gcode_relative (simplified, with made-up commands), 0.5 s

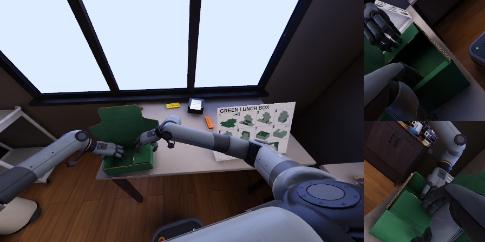R 498 75 866, 4 23 -97, 14 96 24, 60, tips 17 9 124, 27 86 124, 6 84 125, -16 85 121. L 530 265 801, 11 4 -99, 5 100 5, 47, tips 17 -15 124, 26 -79 124, 6 -79 125, -15 -78 121. Base. Head -14 46. Camera 123 -21 1428, 68 -17 -72, -25 -97 0

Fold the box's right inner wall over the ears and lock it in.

T1 G91 G1 X6.7 Y4.1 Z-16.1 A-10.4 B0.2 C1.0 S28.8
T1 M100 (thumb) 0.8 22.7 -2.5
T1 M100 (index) -0.7 -15.3 -0.2
T1 M100 (middle) 0.0 -6.8 -1.5
T1 M100 (ring) 0.0 -3.6 0.0
T2 G91 G1 X-0.1 Y0.0 Z-0.4 A0.0 B0.0 C0.0 S56.1
T2 M100 (index) 0.1 0.3 1.2
